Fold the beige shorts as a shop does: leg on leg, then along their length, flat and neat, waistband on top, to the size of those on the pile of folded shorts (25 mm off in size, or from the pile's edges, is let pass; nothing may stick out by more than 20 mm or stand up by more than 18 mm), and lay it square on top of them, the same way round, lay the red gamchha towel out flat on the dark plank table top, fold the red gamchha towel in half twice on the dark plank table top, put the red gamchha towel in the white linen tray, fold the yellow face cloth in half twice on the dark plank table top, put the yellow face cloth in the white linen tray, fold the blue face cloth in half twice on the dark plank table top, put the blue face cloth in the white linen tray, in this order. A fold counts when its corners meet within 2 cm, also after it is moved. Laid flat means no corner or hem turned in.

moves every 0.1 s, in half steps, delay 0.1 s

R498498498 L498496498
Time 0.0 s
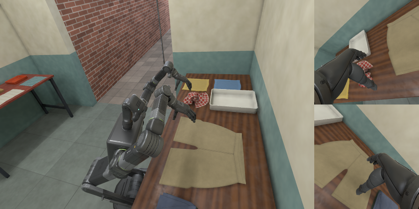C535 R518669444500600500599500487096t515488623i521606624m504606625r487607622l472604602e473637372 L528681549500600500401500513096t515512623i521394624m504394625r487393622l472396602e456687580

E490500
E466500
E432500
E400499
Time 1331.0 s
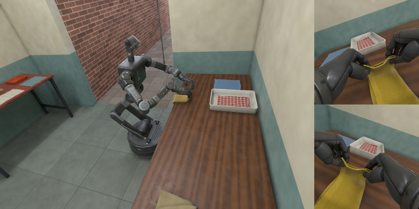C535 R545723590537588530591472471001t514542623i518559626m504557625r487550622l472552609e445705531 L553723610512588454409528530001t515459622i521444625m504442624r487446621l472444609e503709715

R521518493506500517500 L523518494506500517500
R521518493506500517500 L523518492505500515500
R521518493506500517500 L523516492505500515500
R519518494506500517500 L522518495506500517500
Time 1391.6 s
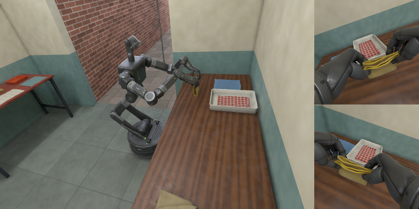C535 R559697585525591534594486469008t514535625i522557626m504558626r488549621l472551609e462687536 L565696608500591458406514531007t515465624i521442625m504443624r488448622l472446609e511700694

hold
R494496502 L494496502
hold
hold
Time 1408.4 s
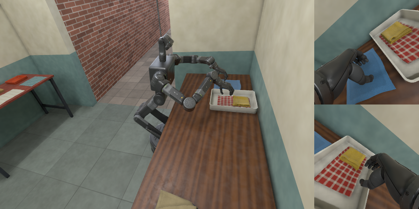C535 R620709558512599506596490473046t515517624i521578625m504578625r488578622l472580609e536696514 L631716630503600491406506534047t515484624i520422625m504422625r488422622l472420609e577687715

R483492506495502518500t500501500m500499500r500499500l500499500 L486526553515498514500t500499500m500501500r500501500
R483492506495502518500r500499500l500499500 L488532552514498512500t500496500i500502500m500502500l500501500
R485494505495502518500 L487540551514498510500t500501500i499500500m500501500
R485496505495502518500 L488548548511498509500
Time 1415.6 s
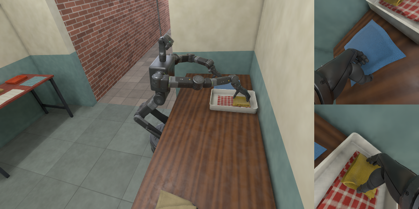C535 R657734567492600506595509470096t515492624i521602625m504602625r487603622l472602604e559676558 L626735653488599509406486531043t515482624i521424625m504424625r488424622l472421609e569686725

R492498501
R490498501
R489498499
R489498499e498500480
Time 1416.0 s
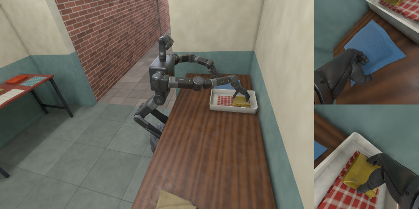C535 R656734568493600506595509470096t515492624i521602625m504602625r487603622l472602604e559677556 L626735653488599509406486531043t515482624i521424625m504424625r488424622l472421609e569686725

R490498501e499498484
R492498501e499498490
Re498500501
hold
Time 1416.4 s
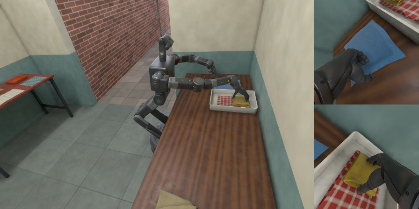C535 R655734568493600505595509470096t515492624i521602625m504602625r487603622l472602604e558677552 L626735652488599509406486531043t515482624i521424625m504424625r488424622l472421609e569686725

hold
R496498499
Rm500500499
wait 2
R496484499
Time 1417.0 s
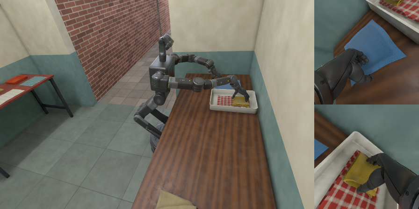C535 R655734568493600506595509470096t515492624i521602625m504603625r487603622l472602604e558677552 L626735653488599509406486531043t515482624i521424625m504424625r488424622l472421609e569686725

R496470499502500499500i500499500m500499501
R496462499501500497500
R494464500500500494500t500502501m500497501r500498500
R490466503496500489500t500504501i500504499m500499500r500495500l500497502
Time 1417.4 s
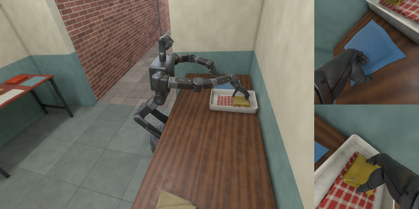C535 R655729568494600506595508470093t515492624i521598627m504602625r487603622l472602604e558676550 L626735653488599509406486531043t515482624i521424625m504424625r488424622l472421609e569686725

R487470504494500483500t500508502i500503499m500498500l500496502
R484474509493500479500t500504500i500501499m500496500l500499500
R481480513494500475500i500496499m500495500r500496500l500498501
R479484513493500473500t500500499m500495500l500498501e485502454
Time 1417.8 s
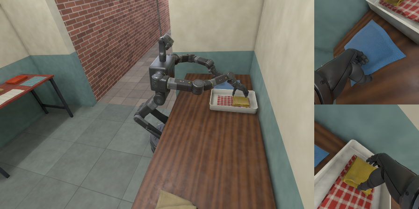C535 R653724569506600502595495469085t515498625i521599626m504598625r487598622l473597606e556676540 L626735652488599509406486531043t515482624i521424625m504424625r488424622l472421609e569686725

R479490513493500473500t500502500i500496500m500495500r500496500l500496502
R481492513492500475500t500503500i500494500m500495500r500496500
R480496515493500477500t500503500m500495500r500496500l500496502
R480500515495500478500t500503500i500495500m500495500r500496500l500497501
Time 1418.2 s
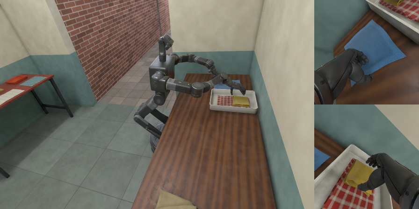C535 R650722572524597497592476470077t515500625i521592625m504591625r488592622l472593608e553677532 L626735653488599509406486531043t515482624i521424625m504424625r488424622l472421609e569686725

R480502517495500478500t500505500i500495500m500495500r500496500l500495501
R480502517493498479500t500503500i500495500m500495500r500496500
R478502518493500479500t500505500i500495500m500495500r500496500l500498499
R478504518493500479500t500504500i500499500m500499500r500495500
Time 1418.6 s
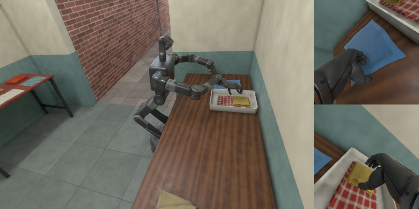C535 R647723576538592493588462472066t515505625i521586625m504585625r488587622l473584611e551680529 L626735653488599509406486531043t515482624i521424625m504424625r488424622l472421609e569686725

R478504518495500478500i500497500m500499500r500493500l499497499
R480506515493500479500t500499500m500498500r500499500l499501500
R483508512493500479500t500504500i500495500m500495500r500495500l500495500e496516501
R484512509493500479500t500509500i500495500m500495500
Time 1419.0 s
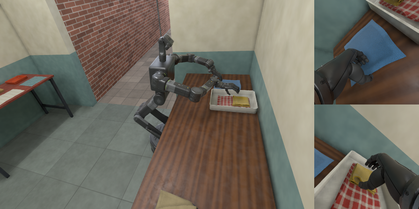C535 R644724579551586489582448474060t515507625i521582625m504583625r488582622l472584609e549685529 L626735653488599509406486531043t515482624i521424625m504424625r488424622l472421609e569686725

R485514505493500479500t500510500i500495500m500495500r500495500
R488514502496500482500t500500499i500499500m500499500l500499500
R492514501498500486500t500504499i500495499m500496499
Rt500500499i500499500m500499500
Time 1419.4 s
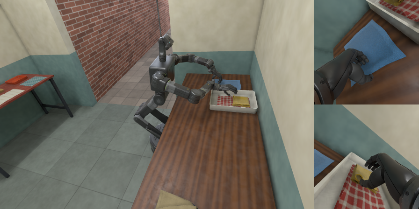C535 R642726580561578486574437476048t515514624i521578625m504578625r488577622l473579609e548689529 L626735653488599509406486531043t515482624i521424625m504424625r488424622l472421609e569686725

R497502499t500507500i500498500m500498500
Rt500501500i500500501
Rt500504500i500498500
Rt500499500i501500500
Ri500501500m500501500
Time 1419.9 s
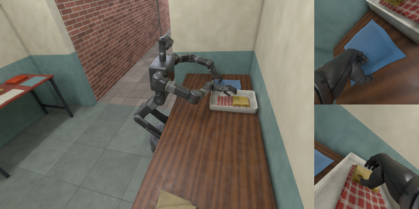C535 R642727580563577486573436476042t515519624i521576625m504576625r488577622l473579609e548690529 L626735653488599509406486531043t515482624i521424625m504424625r488424622l472421609e569686725

Ri500501500
R499496498
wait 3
R499500498
R501504497
R503508497
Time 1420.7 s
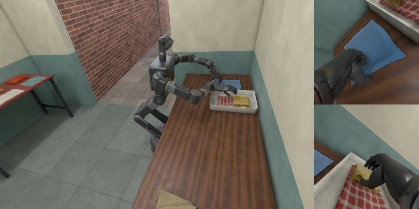C535 R643727580563577486573436476043t515518624i521576625m504576625r488577622l473579609e548690529 L626735653488599509406486531043t515482624i521424625m504424625r488424622l472421609e569686725

R504508499498500501500
R504508499
R506506498
R507506496
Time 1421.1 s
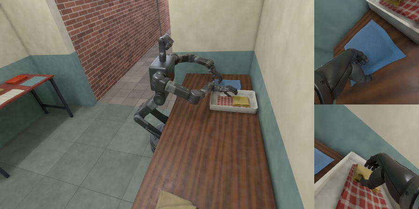C535 R644729580562577485573436477043t515518624i521576625m504576625r488577622l473579609e548691530 L626735653488599509406486531043t515482624i521424625m504424625r488424622l472421609e569686725

R509502495
R509502495
R509500495
R509500495
